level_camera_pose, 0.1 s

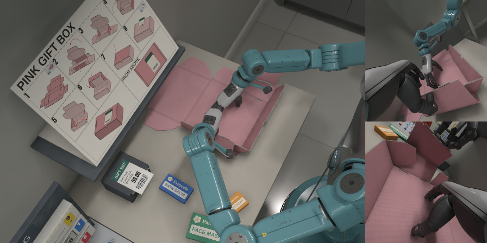R 67 1361 774, -1 100 0, -86 -1 -51, 80, tips 13 -2 124, 21 92 125, 4 96 125. L 21 1244 650, 5 98 20, -23 21 -95, 27, tips 16 -19 106, 16 -77 108, 6 -44 74. Base. Camera 1377, -6 88 48, 100 7 0
R517840444499600500414499449080t500500500i500500500m500500500 L505811412505598520477521405027t500500500i500500500m500500500 B500500500

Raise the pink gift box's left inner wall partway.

R518844444500600500414500449080t503501501i500502501m501500501 L509810419506598520473521406027
